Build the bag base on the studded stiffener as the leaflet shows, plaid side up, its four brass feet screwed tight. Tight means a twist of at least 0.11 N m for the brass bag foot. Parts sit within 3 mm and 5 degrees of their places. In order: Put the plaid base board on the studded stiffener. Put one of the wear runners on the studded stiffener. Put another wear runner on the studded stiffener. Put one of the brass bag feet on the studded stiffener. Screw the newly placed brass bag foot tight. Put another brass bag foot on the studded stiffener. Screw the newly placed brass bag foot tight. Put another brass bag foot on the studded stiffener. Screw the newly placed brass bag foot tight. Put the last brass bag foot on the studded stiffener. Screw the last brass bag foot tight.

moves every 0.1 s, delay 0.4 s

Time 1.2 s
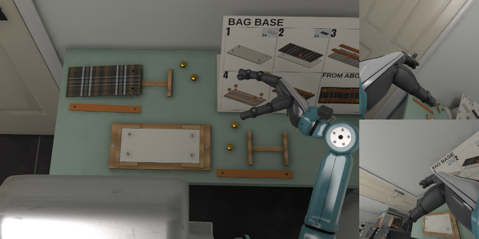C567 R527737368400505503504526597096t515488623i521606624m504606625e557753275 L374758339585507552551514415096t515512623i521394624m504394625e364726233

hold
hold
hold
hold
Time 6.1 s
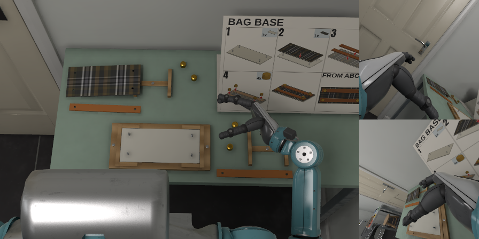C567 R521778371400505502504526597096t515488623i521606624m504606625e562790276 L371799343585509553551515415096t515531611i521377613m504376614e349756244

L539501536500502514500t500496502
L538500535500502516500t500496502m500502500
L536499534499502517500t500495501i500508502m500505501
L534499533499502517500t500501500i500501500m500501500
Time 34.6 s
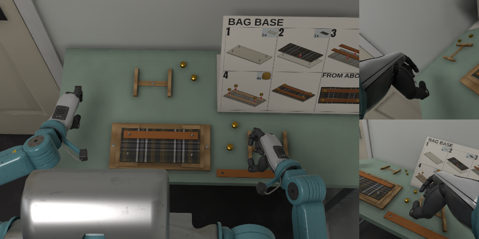C567 R540804355455587518504482598018t516524606i517570607m506543574e565783253 L425800388511591541486542410019t517477606i517430608m506457574e352768314

R508513493494501484500 L481497504500501501500
R507512494494501487500 L490498502500500501500
R505509495496501490500 L496499501
R503506497497500493500 L499500501
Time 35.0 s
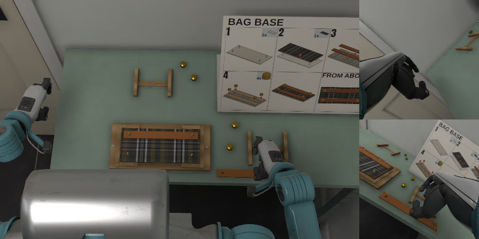C567 R544811351480598508502492600018t516524606i517571607m506544575e567782253 L405796392509591541482542411019t517477606i517430608m506457574e339752306

R501503498
R501502499499500498500
hold
hold
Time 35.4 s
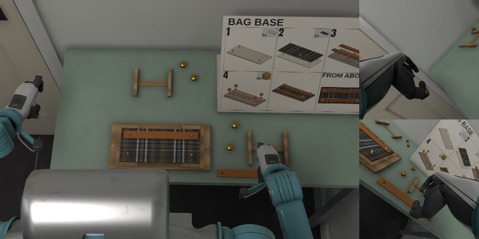C567 R548816348497600501503499600018t516524606i517571607m506544575e567783255 L401796393509591541481542411019t517477606i517430608m506457574e337749304

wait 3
R499510499
R498520499
R499522499
R500517500
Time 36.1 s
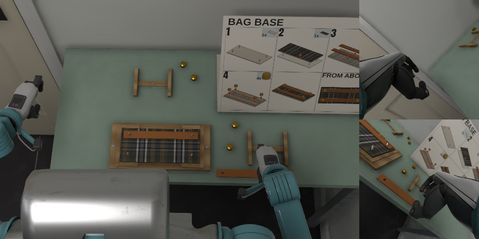C567 R548816348500600500503500600018t516524606i517571607m506544575e567783255 L401796393509591541481542411019t517477606i517430608m506457574e337749304

R500512500
R499508500
R499504500
R500501500
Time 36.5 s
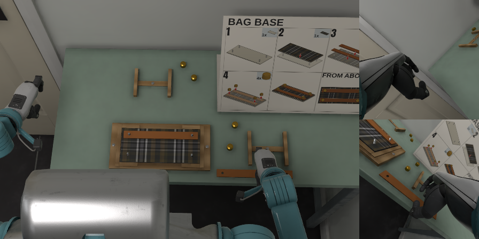C567 R548823348500600500503500600018t516524606i517571607m506544575e564784253 L401796393509591541481542411019t517477606i517430608m506457574e337749304

hold
hold
R500501500
R500502500
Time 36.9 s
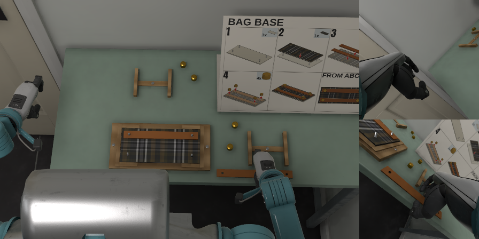C567 R548826348500600500503500600018t516524606i517571607m506544575e563784253 L401796393509591541481542411019t517477606i517430608m506457574e337749304

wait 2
R500500500t501502500i500498501
R500498499t501505500i500496501
hold
Ri500495500
Ri500495500
